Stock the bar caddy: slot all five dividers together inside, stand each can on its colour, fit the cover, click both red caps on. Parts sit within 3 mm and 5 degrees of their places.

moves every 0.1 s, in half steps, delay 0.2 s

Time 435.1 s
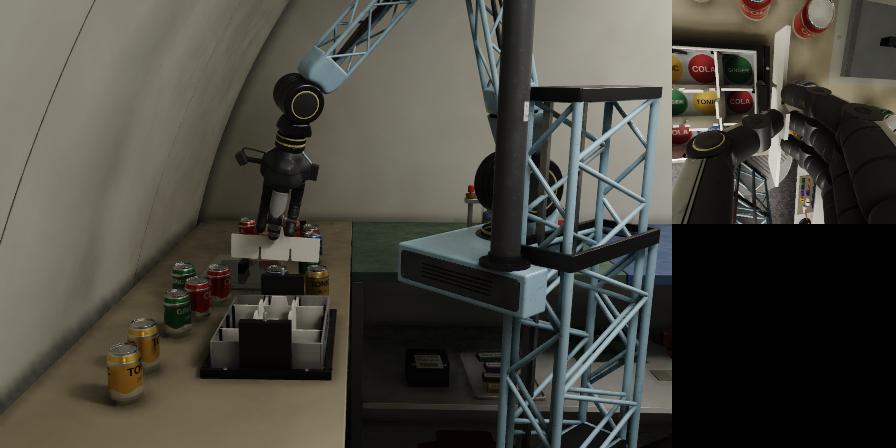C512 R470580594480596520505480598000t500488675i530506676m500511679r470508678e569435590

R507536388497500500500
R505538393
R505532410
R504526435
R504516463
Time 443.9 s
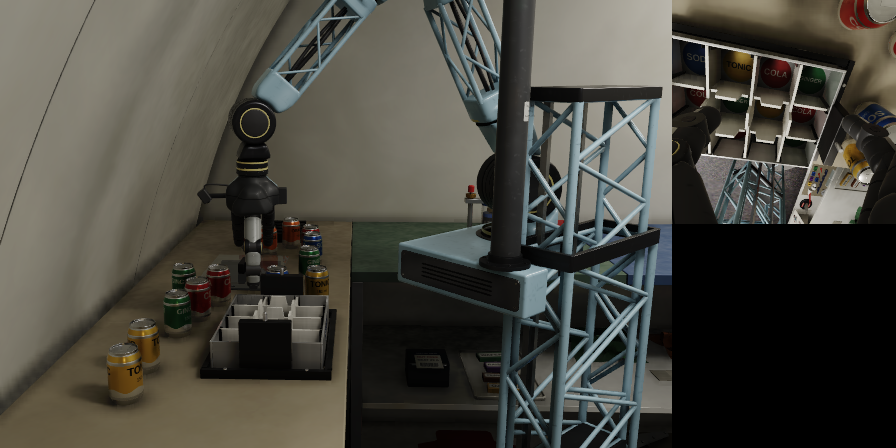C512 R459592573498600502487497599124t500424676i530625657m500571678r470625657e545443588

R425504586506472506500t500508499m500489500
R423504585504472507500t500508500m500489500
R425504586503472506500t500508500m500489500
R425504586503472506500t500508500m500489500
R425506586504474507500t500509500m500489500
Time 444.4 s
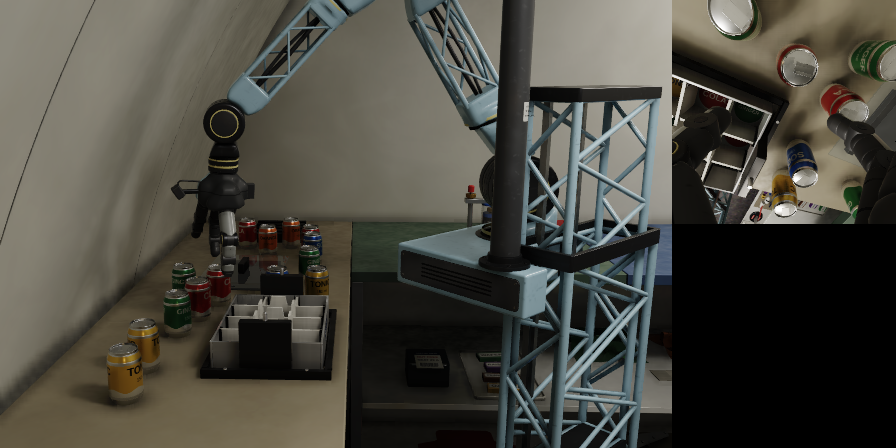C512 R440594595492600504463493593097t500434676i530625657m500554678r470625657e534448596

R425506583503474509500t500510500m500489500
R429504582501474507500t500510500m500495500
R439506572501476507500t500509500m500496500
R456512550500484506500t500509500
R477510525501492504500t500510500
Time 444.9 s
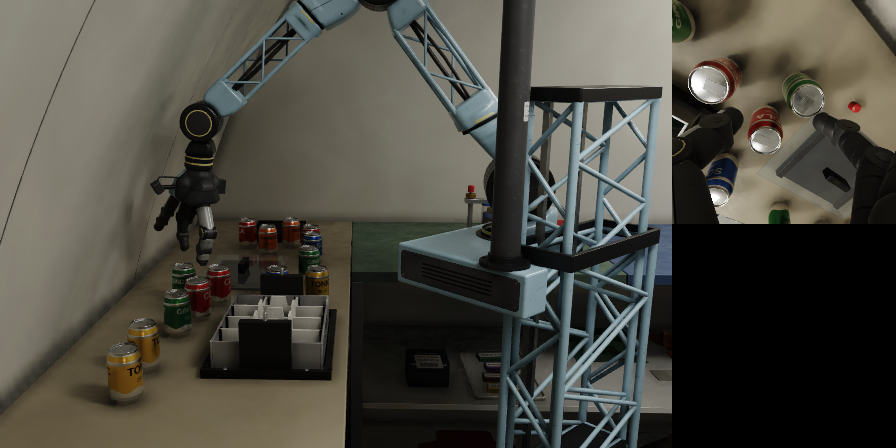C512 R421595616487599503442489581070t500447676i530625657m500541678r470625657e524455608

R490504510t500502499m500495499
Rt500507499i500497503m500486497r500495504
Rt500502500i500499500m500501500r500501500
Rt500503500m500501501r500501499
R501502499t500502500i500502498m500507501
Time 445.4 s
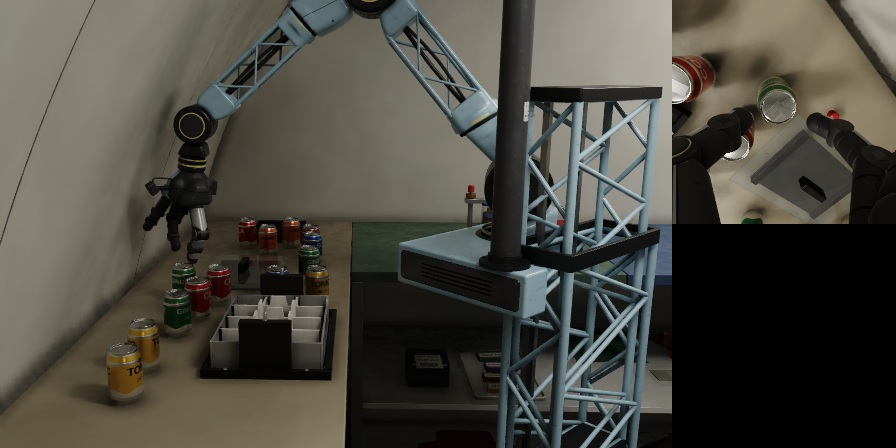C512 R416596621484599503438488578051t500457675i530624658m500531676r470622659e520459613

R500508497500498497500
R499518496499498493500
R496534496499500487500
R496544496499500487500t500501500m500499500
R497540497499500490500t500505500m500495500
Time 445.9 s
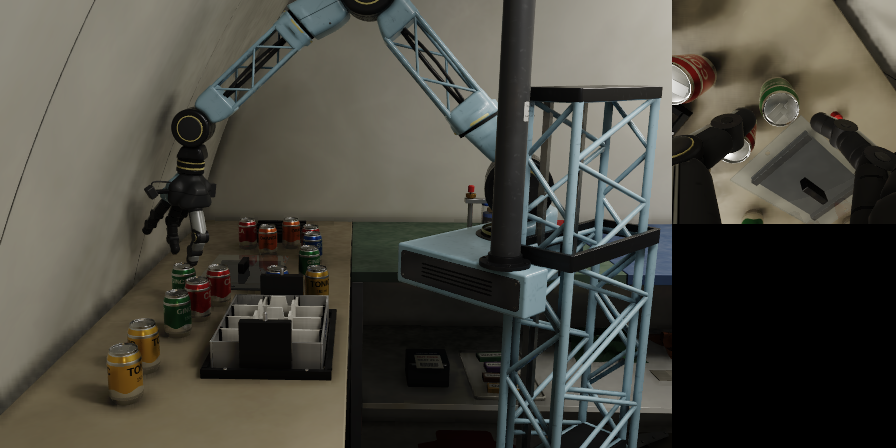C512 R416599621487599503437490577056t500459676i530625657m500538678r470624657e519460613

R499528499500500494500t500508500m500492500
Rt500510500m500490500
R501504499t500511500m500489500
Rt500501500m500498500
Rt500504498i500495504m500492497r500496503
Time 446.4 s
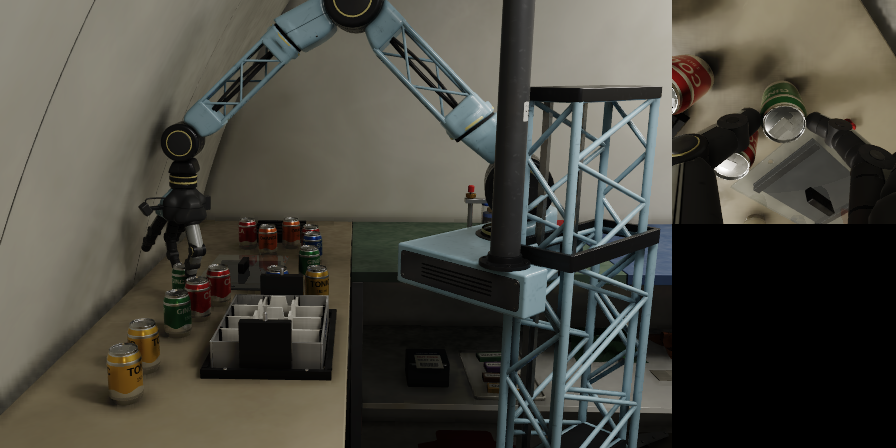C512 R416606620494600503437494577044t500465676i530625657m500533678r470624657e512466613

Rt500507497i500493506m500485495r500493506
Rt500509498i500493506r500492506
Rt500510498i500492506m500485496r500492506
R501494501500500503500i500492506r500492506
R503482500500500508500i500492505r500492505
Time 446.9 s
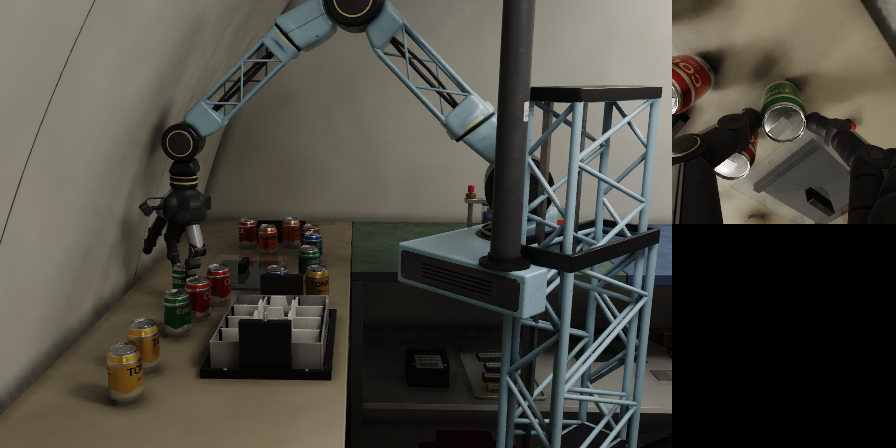C512 R416606620494600503437494577043t500465676i530618663m500532678r470617663e512466613

R507464496501500518500i500492505r500492505
R514444486502500528500i500492505r500492505
R523428475501500530500i500492505r500492505
R532416464501500524500i500492505r500492504
R533420460501500516500i500492504r500492504
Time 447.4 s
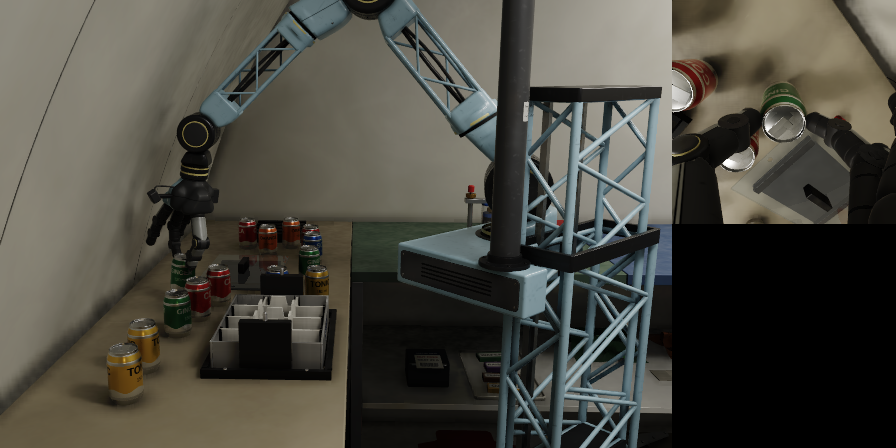C512 R417599619480598503439485577043t500465676i530605671m500532678r470605671e519459612

R533432460
R528452465500498497500
R526472469499498487500i500497501r500498501
R532488461499498479500
R544496444498498474500e495502491
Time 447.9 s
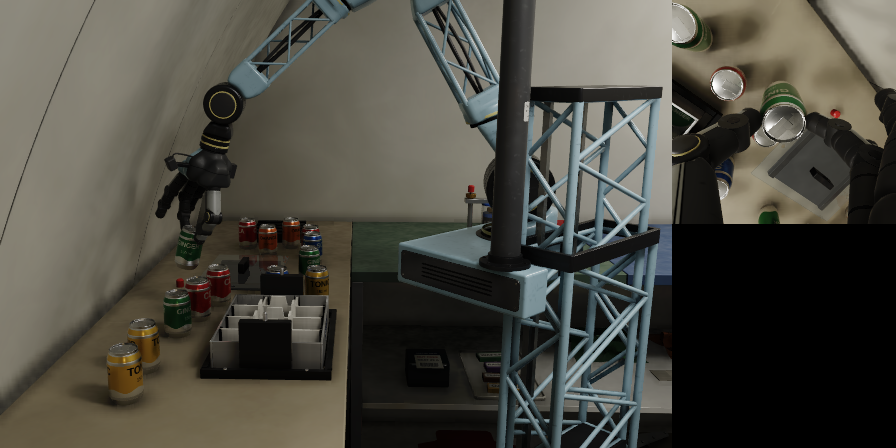C512 R425582609472596504439479577043t500465676i530596676m500532678r470596676e537447605

R557498426498498474500e502498484
R565500415499498479500e510494476
R571500410500496483500
R574502407
R574502410500498494500
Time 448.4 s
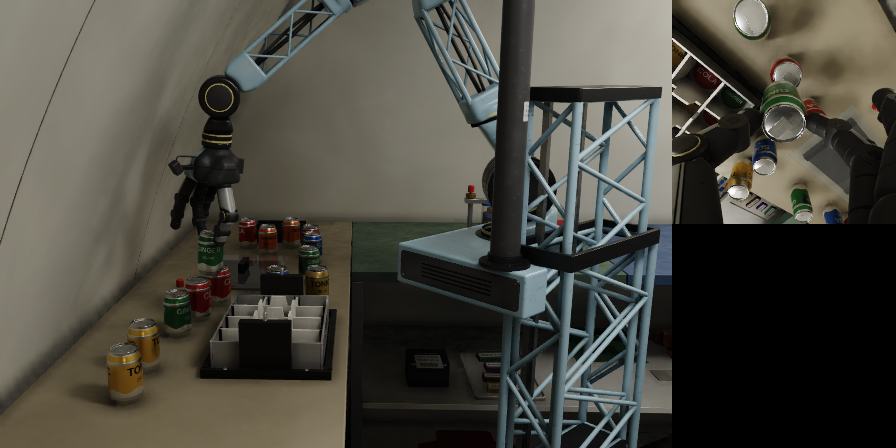C512 R438581593490599502436492576043t500465676i530594676m500532678r470595676e539446602

R575506411500498497500
R573506411
R574508410499496499500
R571506410
R571508412
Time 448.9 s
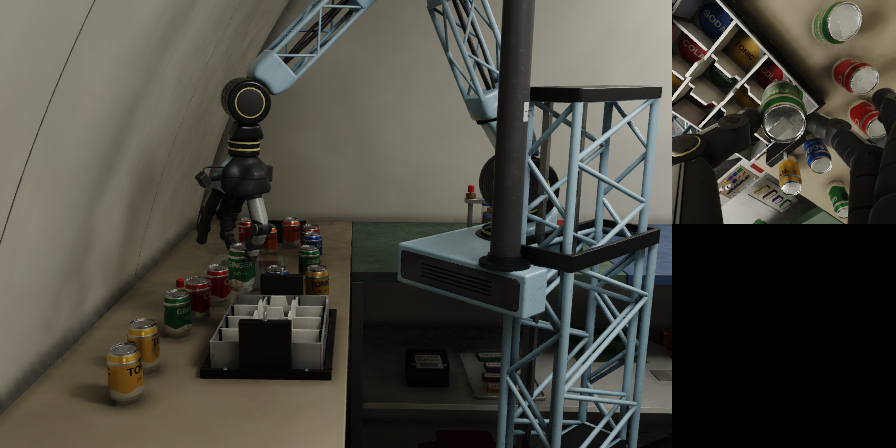C512 R457583570493600503434493575043t500465676i530594676m500532678r470595676e548441594

R560508426500498500500
R545504446
R525502471
R510500490
hold
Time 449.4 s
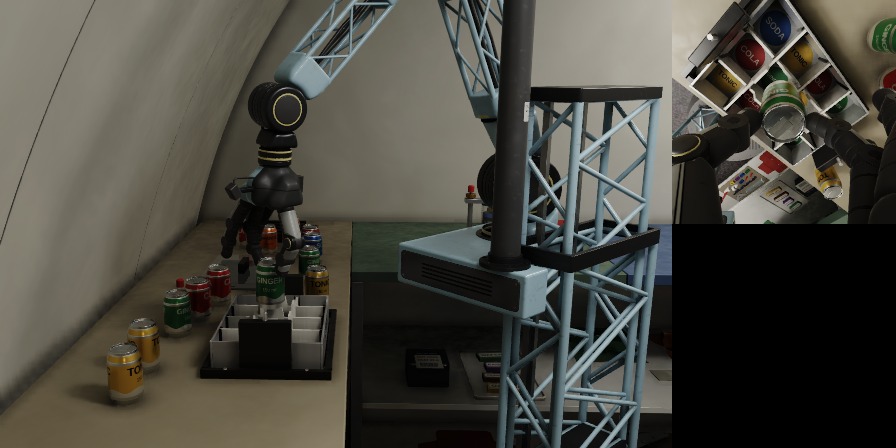C512 R472585552493600503432493573043t500465676i530594676m500532678r470595676e555439588

R500498500
hold
hold
hold
R500512500499500499500
R497530500
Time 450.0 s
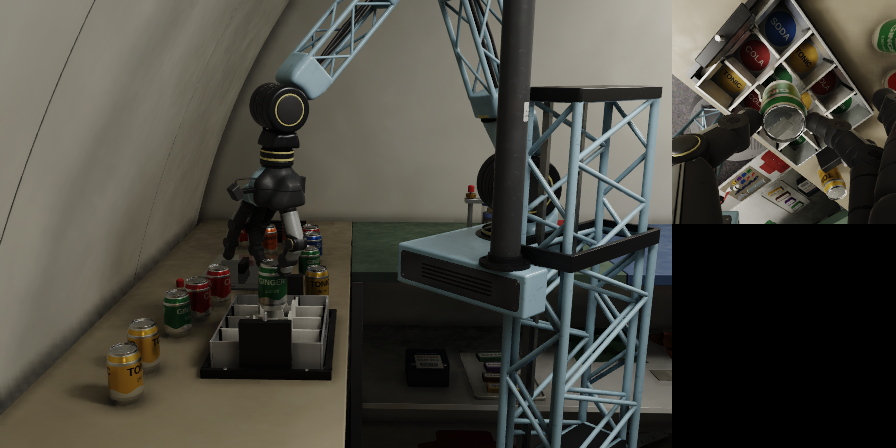C512 R472585551494600503432494573043t500465676i530594676m500532678r470595676e555439588

R497556500
R500572500
R501576499
R500566500499500501500
R500546500
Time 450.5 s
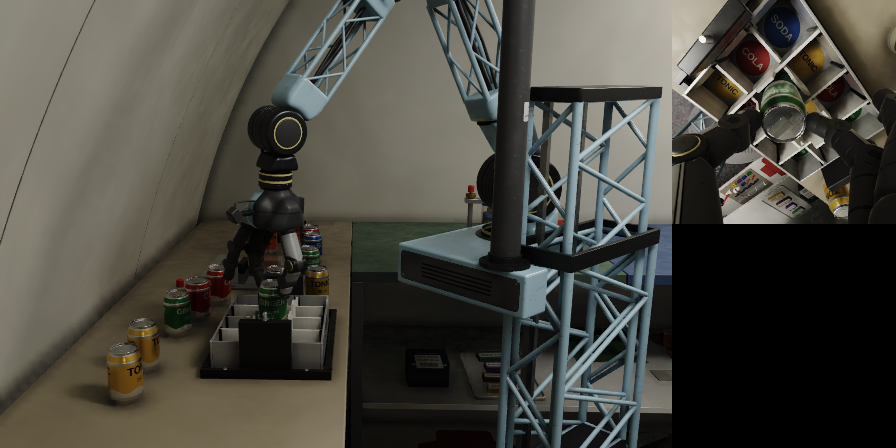C512 R472597551495600502432495573043t500465676i530594676m500532678r470595676e548442586

R501528501t500507498m500489497
R501510501t500502499m500496499
Rt500499500m500501500
hold
Rt500499500
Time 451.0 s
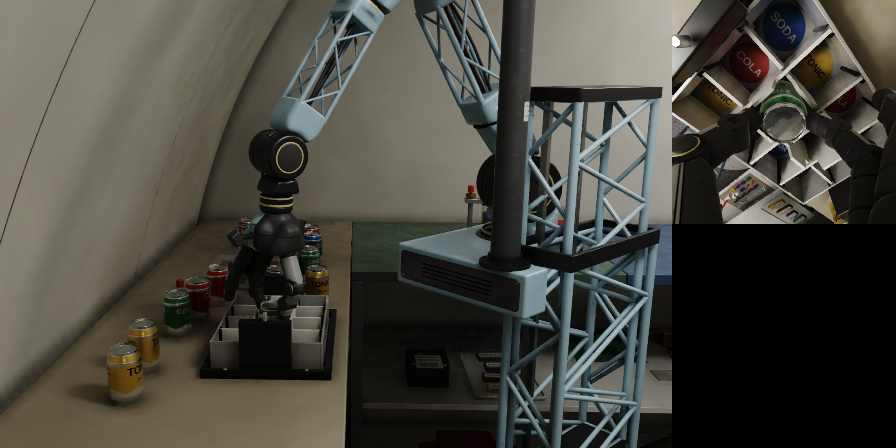C512 R472605551494600501432495573044t500465675i530594676m500532677r470595676e540446584

Rt500499500m500501500
Rt500497500m500502500
Rm500502500
R500490500
R500474500i500510495r500510495
R497456506t500498500i500517491m500503500r500517491
R493444515i500517490r500517490
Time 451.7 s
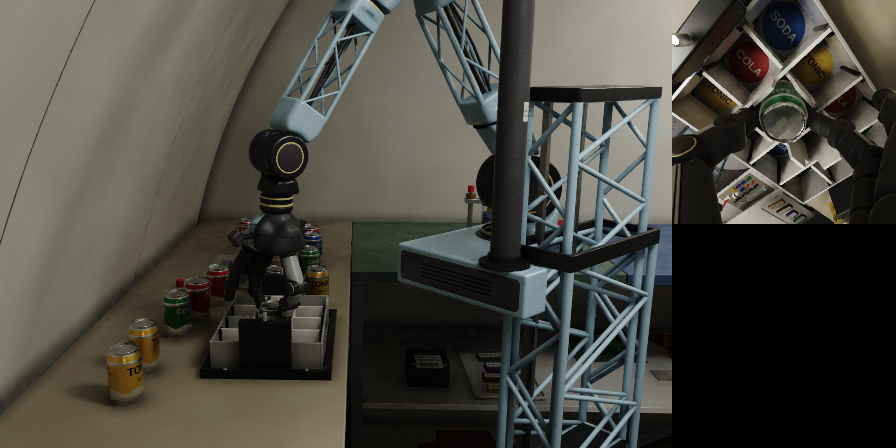C512 R472605551494600501432495573051t500461676i530595676m500536678r470595676e541446584

R481452538501502499500i500516489r500516489
R466472566500506497500i500513491r500513490
R453494590500508497500i500509493r500510492
R444502601500508497500i500506495r500506495
R445502602501506499500
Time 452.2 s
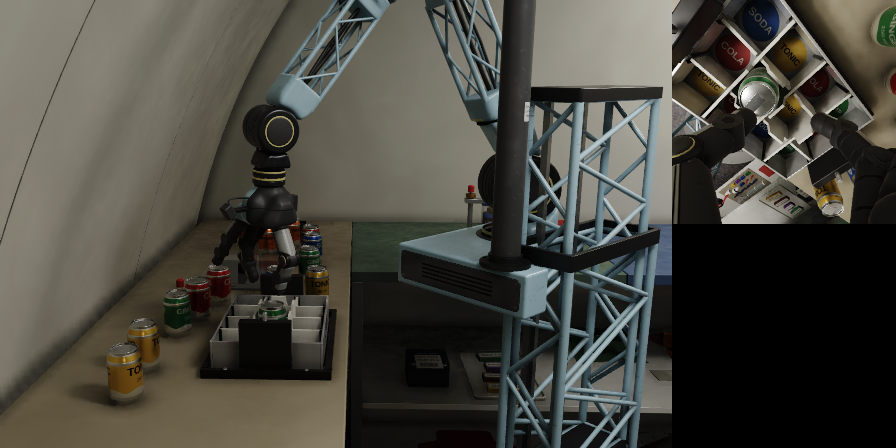C512 R467595560495600502434495575055t500460676i530621661m500538678r470620661e547442589

R444500603501508499500
R445502602500508500500
R445502602500508500500
R445502602501508499500
R445502602501508499500
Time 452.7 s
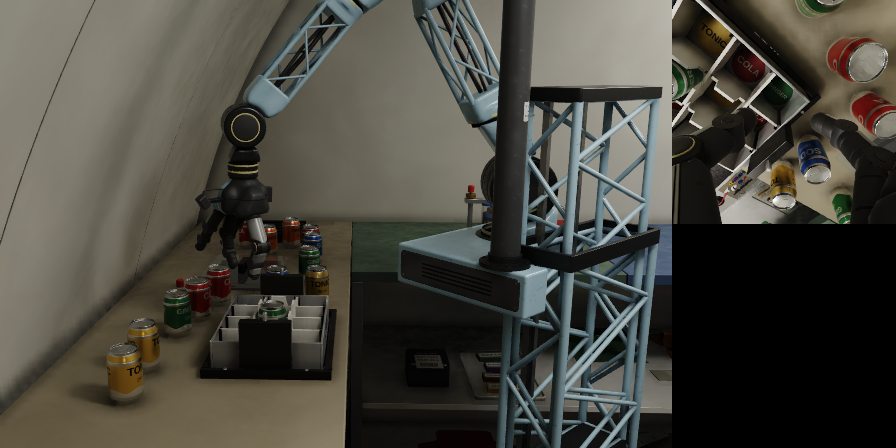C512 R453595586496600502439496579055t500460676i530624657m500538678r470624657e539445598

R444502601501508499500
R447502598501508499500
R456502584500506500500
R466502560500504500500
R481500535
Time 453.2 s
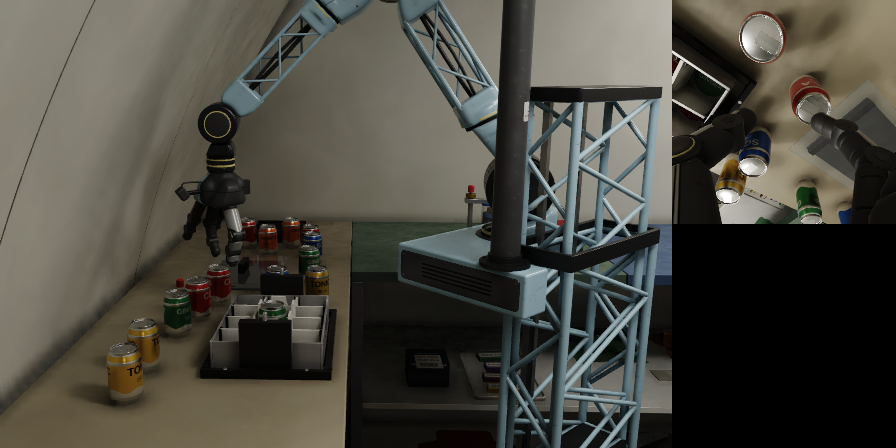C512 R439596611499600503444497583055t500460676i530624657m500538678r470624657e530451607

hold
hold
hold
R500510500501502501500
R500522500
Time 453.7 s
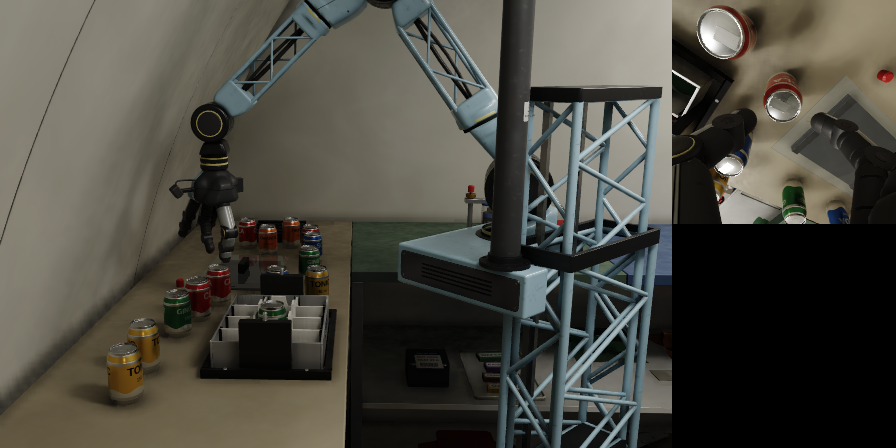C512 R436596618498600502445497584055t500460676i530624657m500538678r470624657e527453611

R501538499
R500544500t500501500m500499500
R501540501t500505500m500495500
R500526500t500508500m500492500
R501512499t500511500m500490500
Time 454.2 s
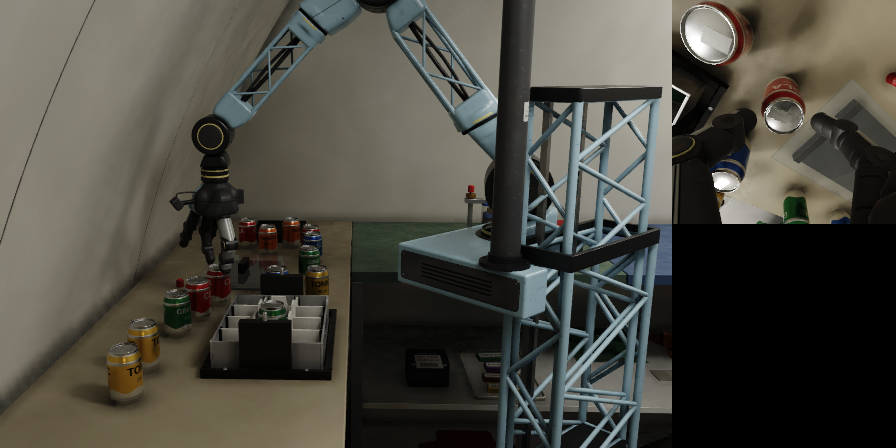C512 R435603618498600503446497584054t500460676i530624657m500538678r470624657e524456611

R501504499t500511500m500489500
Rt500501500m500497500
Rt500503498i500496504m500491497r500496504
Rt500507497i500493506m500485495r500493506
Rt500508497i500493506r500493506
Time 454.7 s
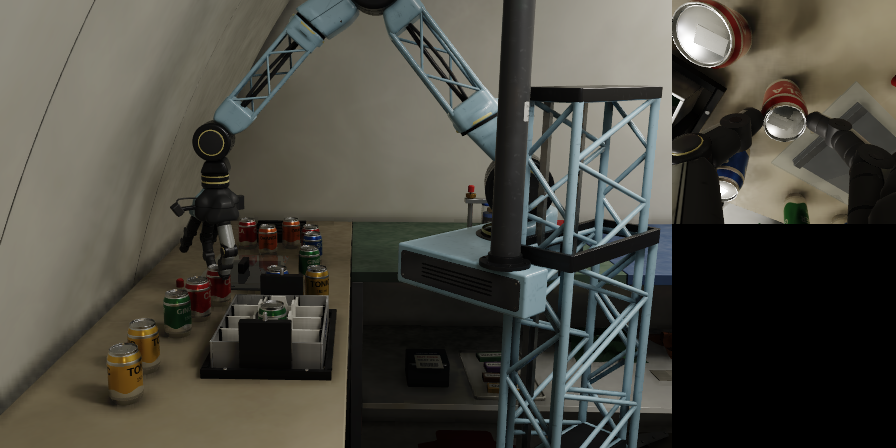C512 R436606617498600503446496584043t500466676i530624657m500533679r470624657e522457611

Rt500510498i500492506m500485496r500492506
R500492500i500492506r500492506
R500478500i500492506r500492506
R501450499i500492505r500492505
R504420496i500493504r500493504
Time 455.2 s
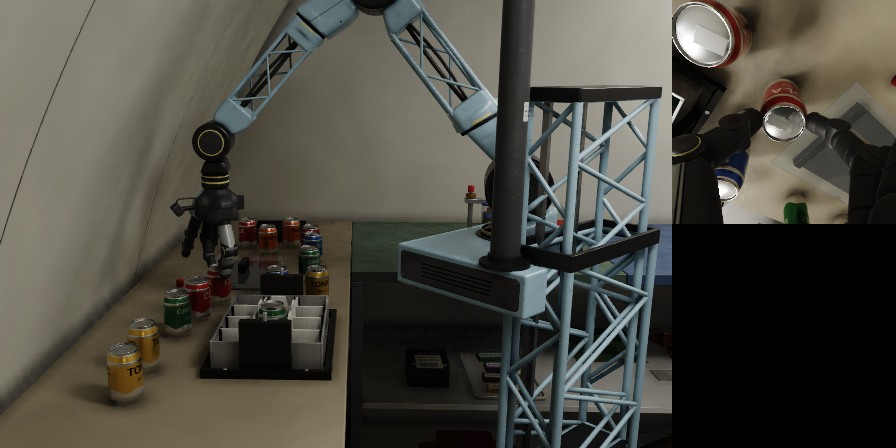C512 R436605617498600503446496584042t500466676i530613667m500531678r470613667e522457611

R507400485i500495503r500495503
R512400472i500494503r500494503
R521422447
R533454421i500495502r500495502
R542482402i500495502r500495502
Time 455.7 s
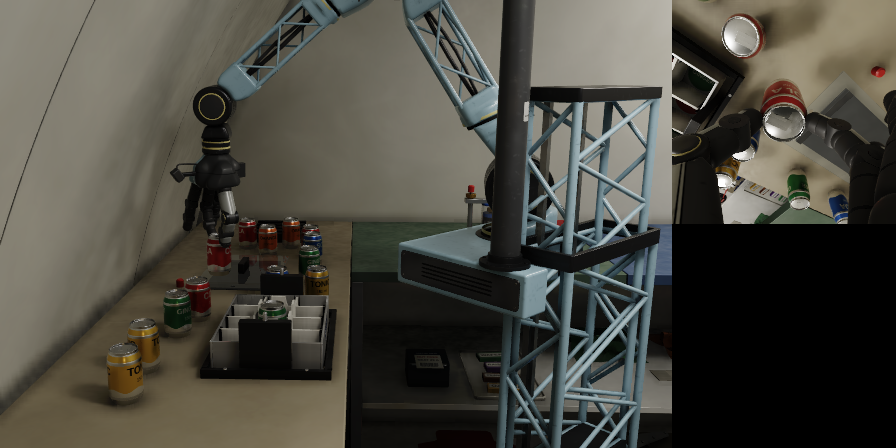C512 R437585613497600503446496584042t500466676i530602673m500531678r470602673e533449608

R543496395i500495502r500495502
R543502395
R545506396
R543510398
R543514400
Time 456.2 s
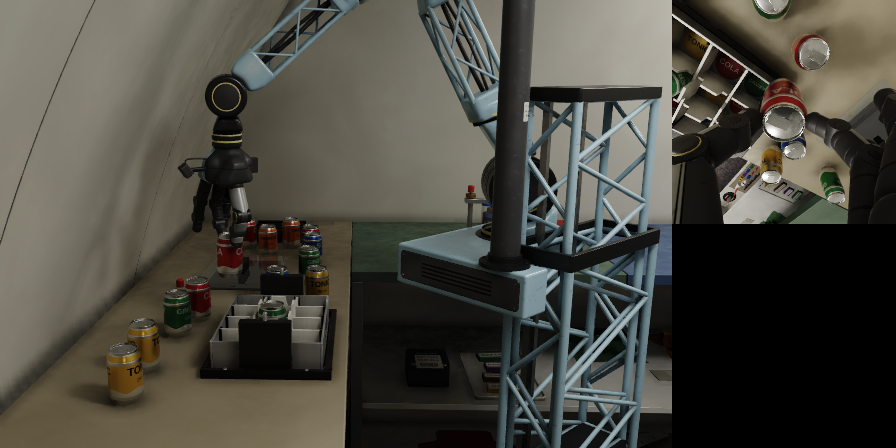C512 R448581589498600503446496584042t500466676i530595676m500531678r470595676e542444600

R536512416
R527510438
R513504468
R505502487
hold
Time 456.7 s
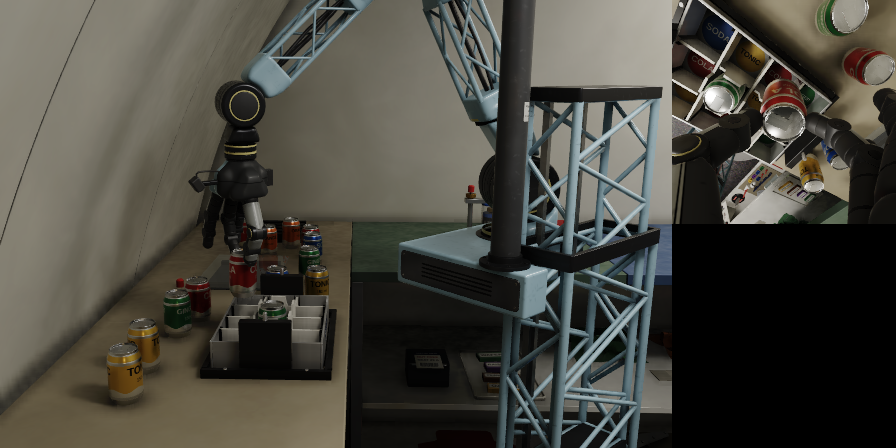C512 R456584568498600503446496584042t500466676i530595676m500531678r470595676e545443592

hold
hold
R500512503
R499530501499500499500
R497556503
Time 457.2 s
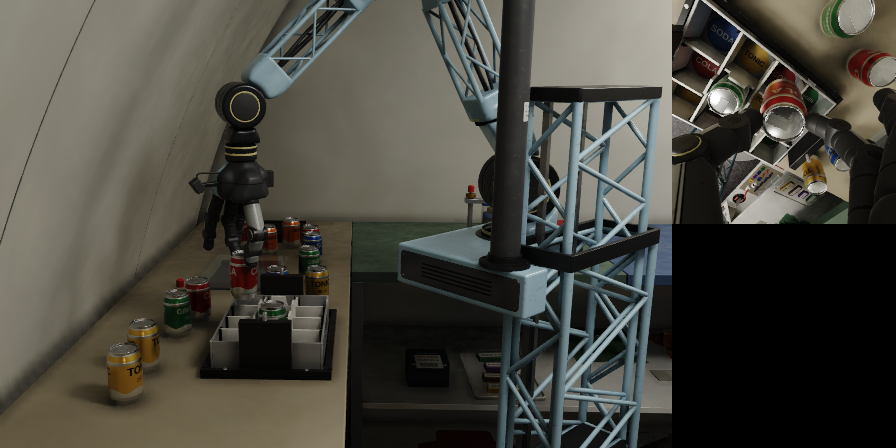C512 R457585567498600503446497584042t500466676i530595676m500531678r470595676e545443592

R499572501
R501576501
R500566500
R500546500
R501528499t500507498m500489497
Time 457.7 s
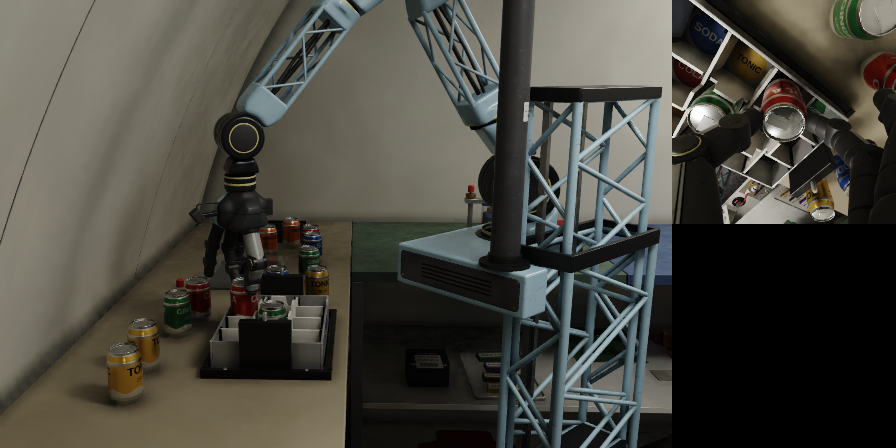C512 R456600568499600502446498584042t500466676i530595676m500531678r470595676e536447591

R501510499t500503499m500496499
Rt500499500m500500501
Rm500500501
Rt500499500m500500499
Rt500499500m500500499
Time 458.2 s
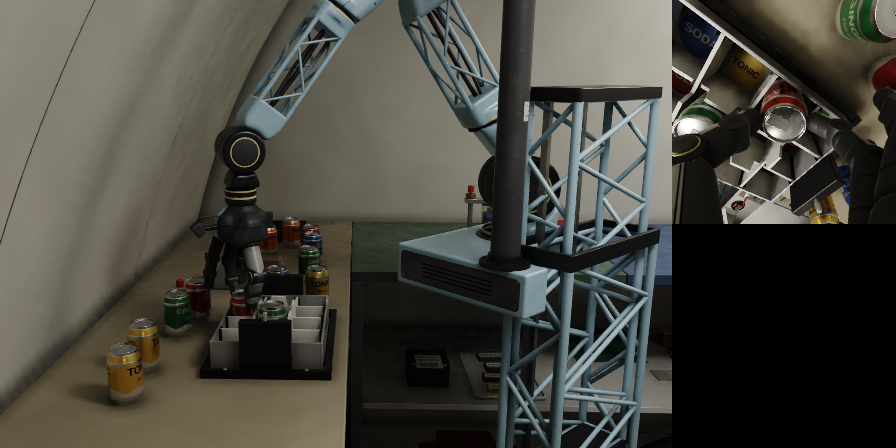C512 R456605567499600502446497584045t500465676i530595676m500534678r470595676e531450590

R501500501t500497500m500502499
Rt500496500
R500490500
R500476500t500499500i500510495r500510495
R500458506t500498500i500519489m500502500r500519489
R500444517i500520488m500502501r500520488
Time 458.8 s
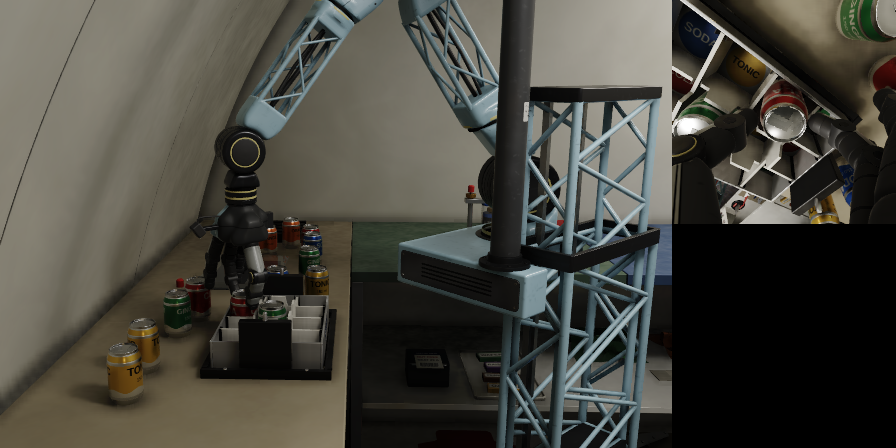C512 R456604567499600502446497584051t500461676i530595676m500536677r470595676e532450590

R496448540i500517488m500502501r500517488
R494470572i500511492r500511492
R491490600i500508494r500508494
R489500613
R488500614
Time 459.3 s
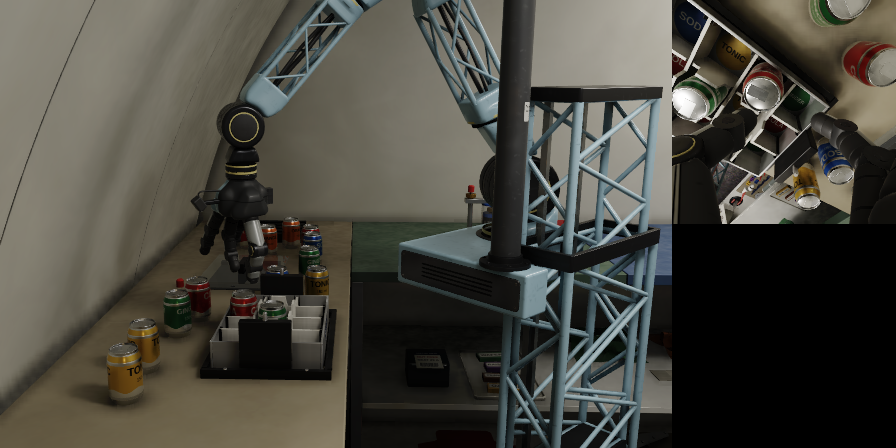C512 R455594578499600502446497584055t500460676i530622660m500538678r470622660e539446594

R489502616
R489502616
R489500616e495506549
R488500614
R488500614
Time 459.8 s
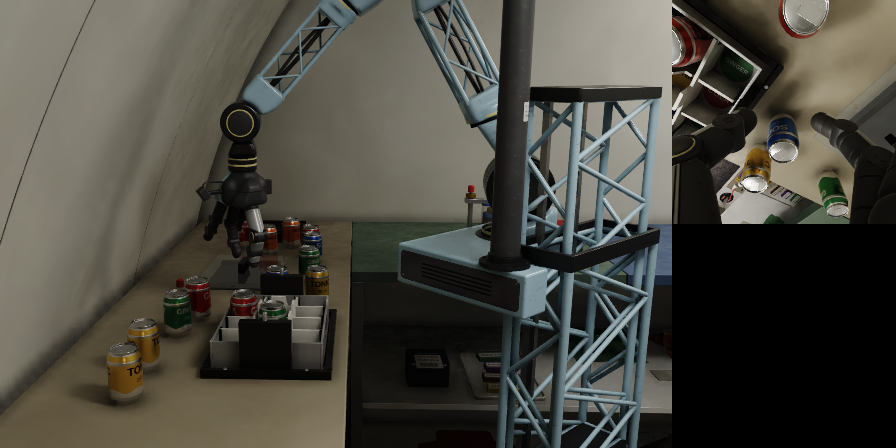C512 R452595607499600502446498584055t500460676i530624657m500538678r470624657e538446605

R489502613
R488500614
R489502616
R488500614r500500499
R489500613
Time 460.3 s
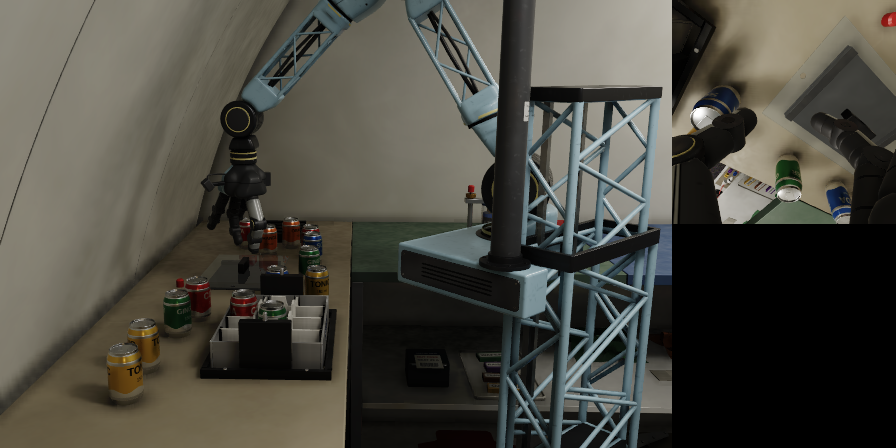C512 R449595636499600502446498584055t500460676i530624657m500538678r470624657e536449617

R489500613r500502498
R488500614
R489500616
R489500616
R489502616
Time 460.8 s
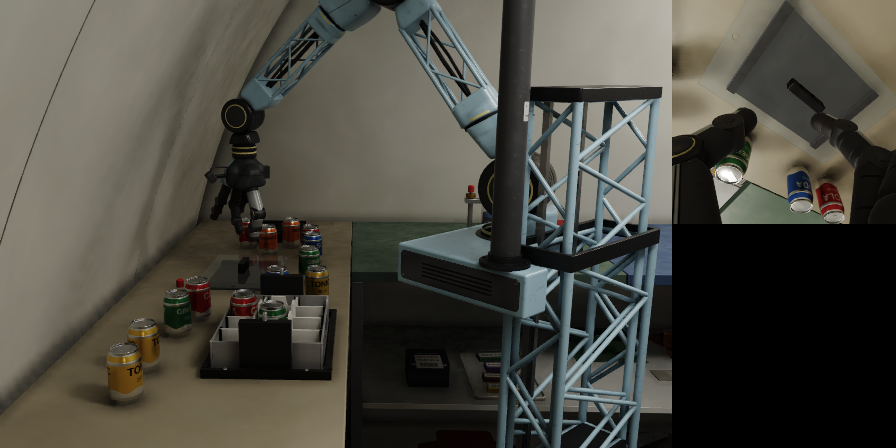C512 R446595664499600502446498584055t500460676i530624657m500538678r470622659e533454629

R488502614
R488500614
R488500614
R488500614
R488502614
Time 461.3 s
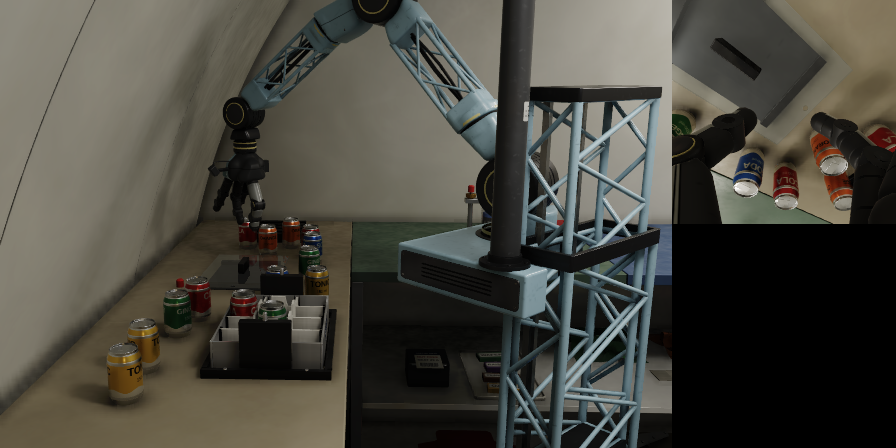C512 R443595694499600502446497584055t500460676i530624657m500538678r470623658e529461643

R489502613
R489500613
R488500614
R486500613
R488502611
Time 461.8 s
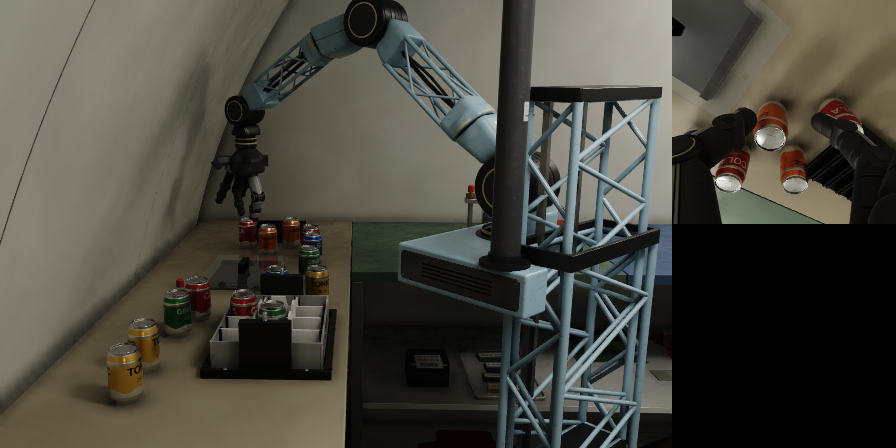C512 R440595722499600502446498584055t500460676i530624657m500538678r470623658e525473658

R491502595
R493502568
R496500537
R500498514
hold
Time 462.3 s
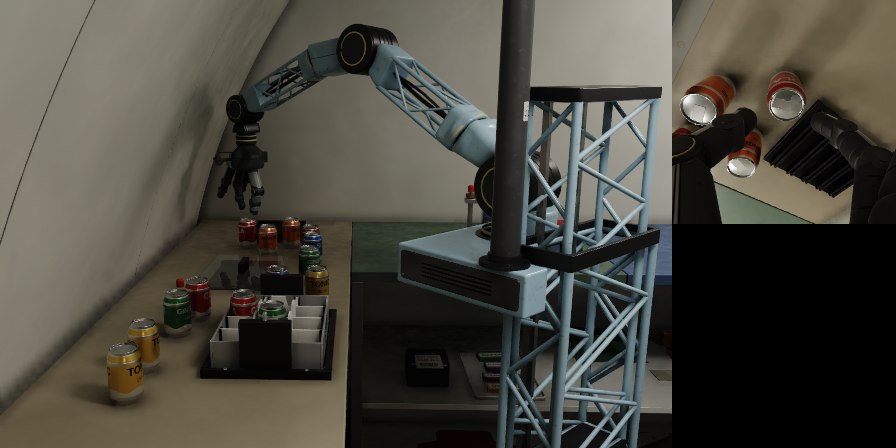C512 R437596745499600502446497584055t500460676i530624657m500538678r470623658e522488671

hold
R499500499
R499502499
R497510497
R497520494
